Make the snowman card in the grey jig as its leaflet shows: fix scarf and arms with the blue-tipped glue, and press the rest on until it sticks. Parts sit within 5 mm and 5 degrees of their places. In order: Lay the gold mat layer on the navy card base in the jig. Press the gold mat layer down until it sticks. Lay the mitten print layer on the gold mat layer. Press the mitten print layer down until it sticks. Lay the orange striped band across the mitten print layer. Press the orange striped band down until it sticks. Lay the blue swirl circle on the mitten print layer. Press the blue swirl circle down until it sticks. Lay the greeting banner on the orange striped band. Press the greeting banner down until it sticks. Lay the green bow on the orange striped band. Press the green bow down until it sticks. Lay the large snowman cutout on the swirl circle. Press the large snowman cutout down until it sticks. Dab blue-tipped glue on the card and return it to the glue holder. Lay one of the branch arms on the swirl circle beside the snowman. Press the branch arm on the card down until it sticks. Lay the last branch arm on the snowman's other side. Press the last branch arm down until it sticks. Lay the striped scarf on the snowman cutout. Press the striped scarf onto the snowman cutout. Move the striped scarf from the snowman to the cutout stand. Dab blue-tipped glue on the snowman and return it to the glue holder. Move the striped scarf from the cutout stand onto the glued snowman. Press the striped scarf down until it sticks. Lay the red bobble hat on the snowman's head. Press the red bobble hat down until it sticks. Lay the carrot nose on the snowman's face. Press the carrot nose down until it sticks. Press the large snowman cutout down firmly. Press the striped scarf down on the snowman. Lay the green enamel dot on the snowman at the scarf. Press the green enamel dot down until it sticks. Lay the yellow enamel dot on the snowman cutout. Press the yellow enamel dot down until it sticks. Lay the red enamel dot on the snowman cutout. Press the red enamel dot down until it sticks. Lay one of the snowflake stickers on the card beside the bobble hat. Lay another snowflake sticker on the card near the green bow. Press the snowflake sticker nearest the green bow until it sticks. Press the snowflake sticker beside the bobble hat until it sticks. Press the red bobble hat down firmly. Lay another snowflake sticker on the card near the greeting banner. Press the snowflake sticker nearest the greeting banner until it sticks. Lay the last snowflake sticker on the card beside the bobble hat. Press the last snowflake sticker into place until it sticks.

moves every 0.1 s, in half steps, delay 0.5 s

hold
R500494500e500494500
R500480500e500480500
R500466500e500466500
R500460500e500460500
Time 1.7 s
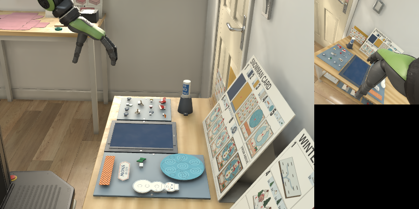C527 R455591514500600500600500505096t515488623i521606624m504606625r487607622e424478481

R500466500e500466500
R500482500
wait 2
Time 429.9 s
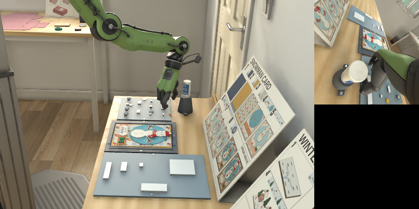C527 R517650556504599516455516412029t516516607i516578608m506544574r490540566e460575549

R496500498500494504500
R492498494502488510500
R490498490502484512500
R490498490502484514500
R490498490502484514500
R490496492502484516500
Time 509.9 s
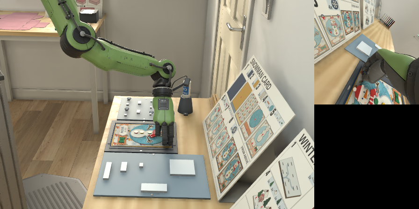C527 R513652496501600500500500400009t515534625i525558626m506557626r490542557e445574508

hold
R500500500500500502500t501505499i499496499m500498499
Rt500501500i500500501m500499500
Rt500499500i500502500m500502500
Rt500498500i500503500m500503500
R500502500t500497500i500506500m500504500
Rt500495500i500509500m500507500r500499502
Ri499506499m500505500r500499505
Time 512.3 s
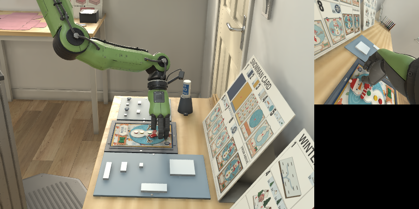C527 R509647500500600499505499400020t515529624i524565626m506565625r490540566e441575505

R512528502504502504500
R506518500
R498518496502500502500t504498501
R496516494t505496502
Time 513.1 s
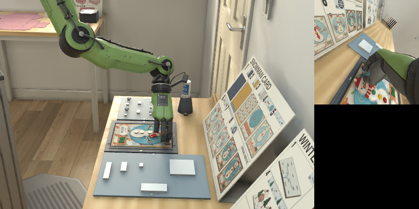C527 R511651501498600502504502400017t511533622i524565626m506565625r490540566e445575509

Rt511488504
Rt512487504
Rt513486504
Rt514485504
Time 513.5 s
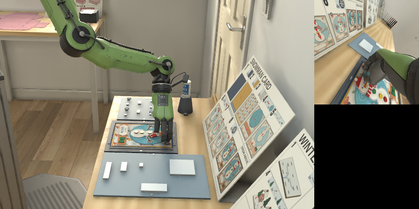C527 R512651502498600502503502400015t510535622i524565626m506565625r490540566e445575510

Rt515484503
Rt515483503
R496512492500500500500t516480502i500502500m500502500
R490492494496498498500t517479502
R480470498494498496500t517478502
R446468503494498494500t508485501
R414474510496498494500t492505500
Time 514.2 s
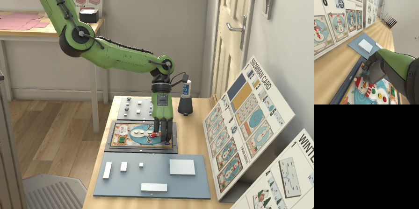C527 R511651502498600502503502400015t512534623i524565626m506565625r490540566e445575510

R404488512t489512500
R424498510500500498500t489513499
R460504507t494508499
hold
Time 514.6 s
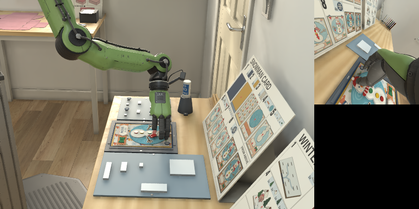C527 R509648502500600500505500400037t528514625i524566626m506567625r490540566e442575506

hold
hold
R498500502500500500500
hold
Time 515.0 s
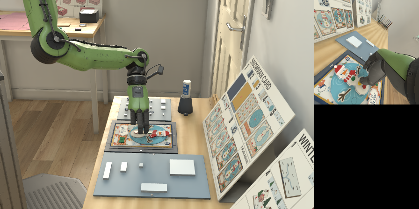C527 R492645504503600499505499400027t517524625i524567626m506567625r490540566e428575497

B499500503
B494500512
B488500525
B481499539
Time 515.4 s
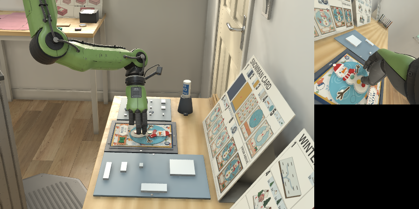C527 R492646504502600499505499400025t515527625i524567626m506567625r490540566e427575497

B475499552
B469498562
R500500502 B465498571
B462497578
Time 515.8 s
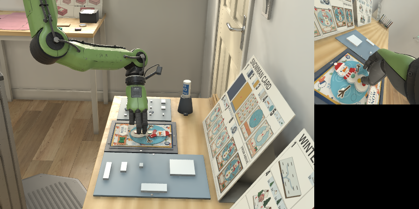C527 R492646505502600499507499400025t515527625i524567626m506567625r490540566e426575497

B460497582
B459496584
B459496582
B460496579
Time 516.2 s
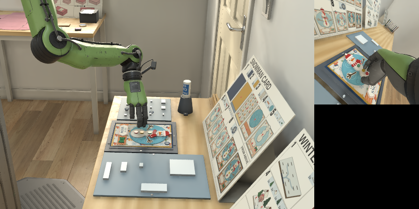C527 R491646517502600500522499402025t515527625i524567626m506567625r490540566e427575499

B463497572
B466497565
B471498557
B476498546
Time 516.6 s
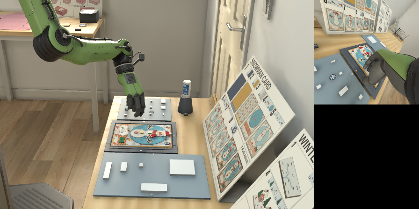C527 R485646536502600500543499410025t515527625i524567626m506567625r490540566e428576503

B482499533
R500502500 B489499520
R501502498
hold
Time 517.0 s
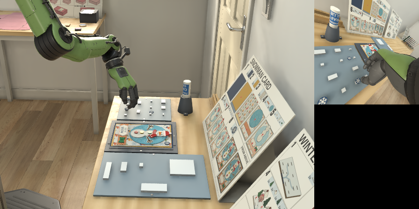C527 R477646551502600501561499421025t515527625i524567626m506567625r490540566e428576507

hold
hold
hold
B500500500
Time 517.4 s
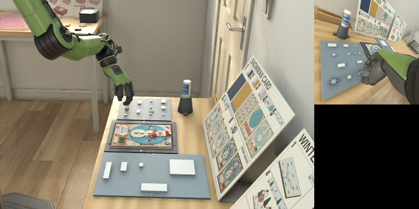C527 R473646556502600501567499426025t515527625i524567626m506567625r490540566e427576509

hold
hold
hold
R510512495
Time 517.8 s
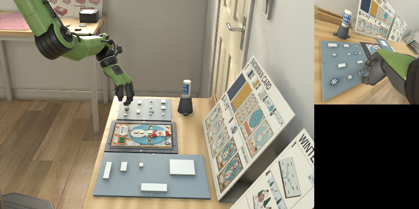C527 R473646556502600501567499426025t515527625i524567626m506567625r490540566e427575509

R518524491499500502500
R516528493
R507526498499502504500
R503520500
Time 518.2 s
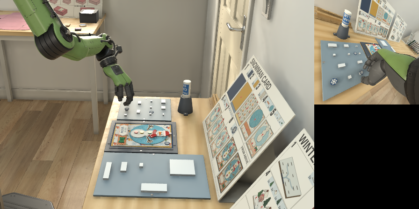C527 R473646556502600501567499426025t515527625i524567626m506567625r490540566e427575509

R500514500
hold
R500502500500500500500
hold
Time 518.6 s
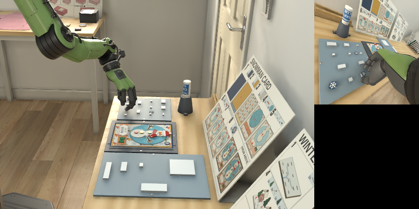C527 R476650554501600500567500426025t515527625i524567626m506567625r490540566e428576510

hold
Rt500505500i500495500m500496501
Rm500496500
Rt500506500i500494500m500495500
Rt500506500i500494500m500494500
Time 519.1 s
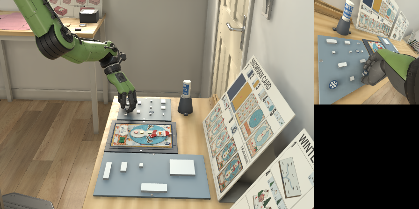C527 R476653554499600500567500425025t515527625i524567626m506567625r490540566e427577512

Rt500506500i500494500
Rt500507500i500494500m500495500
Rt500504499i500498499m500498499
Rt501508497i499497498m500497498r500500499
Rt501510496i499496498m500496497r500500497
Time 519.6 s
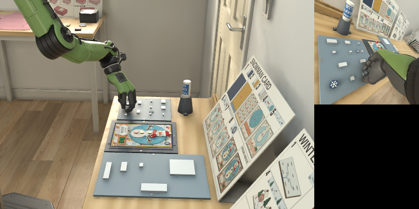C527 R476653555499600500567500425017t515530625i524562626m506563625r490540566e427577513

R503496497t501511497m500495498
R501488496500500497500r500500497
R501482498500498497500r500500497
R498478499501498496500
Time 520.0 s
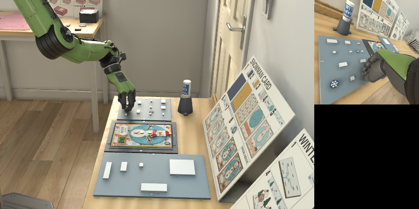C527 R476653555499600500567501425010t515533626i524557626m507559626r490540566e427577513

R498474499501496496500r500500497
R497474500501496496500
R499482502
R500494500501500498500i499495499r500501499
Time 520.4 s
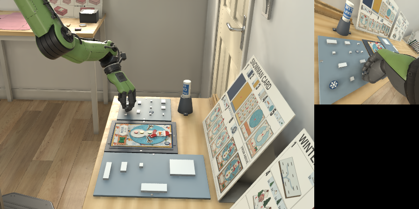C527 R476652554500600500567500425009t515534625i524557626m507559625r490540563e427576512

hold
R500500500
Rr500501499
hold
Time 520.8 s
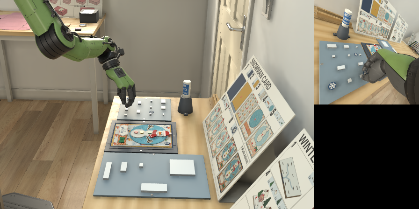C527 R476647554503600501568499427009t515534625i524557626m507559626r490540559e428575508

hold
R500498500
hold
hold
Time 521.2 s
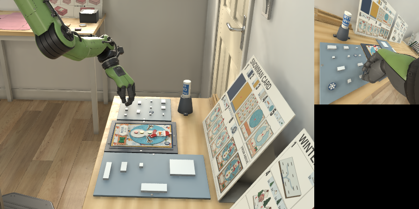C527 R476646554504600501568498427009t515534625i524557626m507559626r490542558e428575508

R498500499
hold
B498500495
B491500482
R501500498500500500500 B481501463
B473501446
R497498490 B468502436
B467502434
B470502440
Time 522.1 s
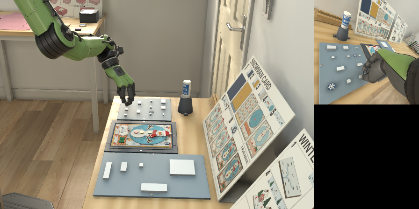C527 R476646554504600501568498427009t515534625i524557626m507559626r490542558e428574507

B477501454
B486501472
R502500505
R504500506
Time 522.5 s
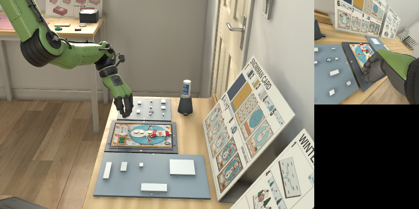C527 R475646526504600501558498419009t515534625i524557626m507559626r490542558e422574487

hold
hold
hold
hold
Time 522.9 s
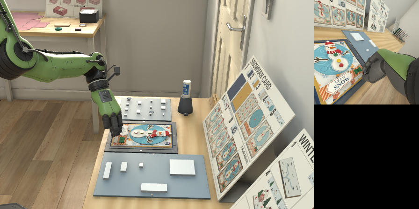C527 R470646498504600500546498411009t515534625i524557626m507559626r490542558e412574466

hold
hold
Rt502509497i498495498r500501500
hold
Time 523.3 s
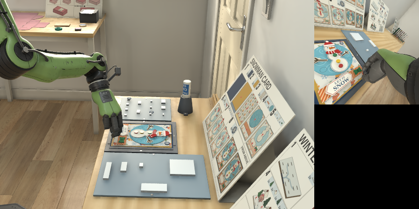C527 R470646499504600500546498411009t515534625i524557626m507559626r490542558e412574467

hold
R523498502497492503500
R548496505492482507500
R571498508490476513500
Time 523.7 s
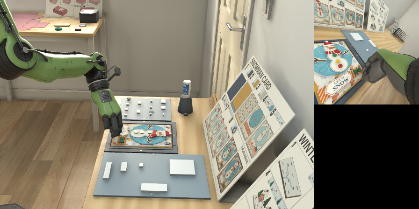C527 R470646499504600500546498411009t515534625i524557626m507559626r490542558e412574467

R580502508488474516500
R574506506491476516500
R558508503495480511500
R533510500501488503500
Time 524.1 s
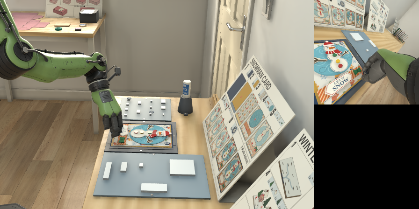C527 R472646498503600499548498412009t516533625i524557626m507559625r490543558e413574467

R512508499504494495500
R499508497508498493500
R497508497508500493500
R498508499508500493500
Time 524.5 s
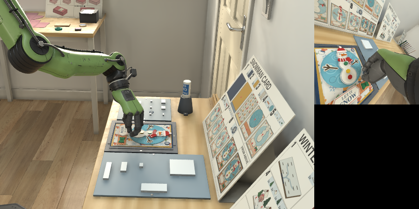C527 R486646500494599492562498422009t516533625i524557626m507559625r490543558e421573477

R498506499t500510497
R498504499503500497500
R498502499503500497500
hold
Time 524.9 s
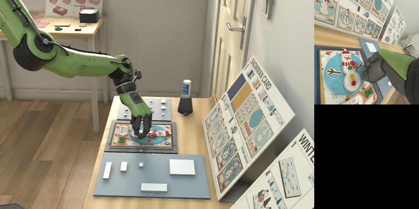C527 R491649500494600493567499426009t516533625i524557626m507559625r490543558e422573478

R500500500
hold
hold
Rt500507499i500497499m499497499
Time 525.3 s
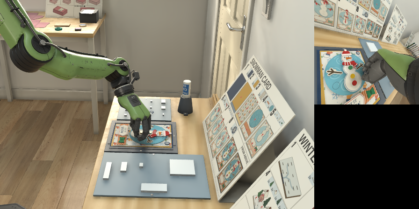C527 R491650500498600497567499426009t515533625i524557626m507559625r490543558e421573476

Rt500502500i500499500m500499500
Rt500499500i500501500m500501500
Rt500498500i499502500m501502500
Rt500497500i500503500m500503500
Rt500496500i500505500m500504500
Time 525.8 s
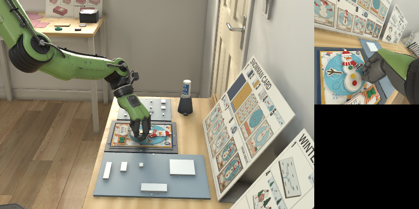C527 R491650500499600498567499426009t515533625i523557626m507559625r490543558e421573475

Ri500506500m500504500r500499504
Rt500499499r500498506
Rr500498506
Rr500499504
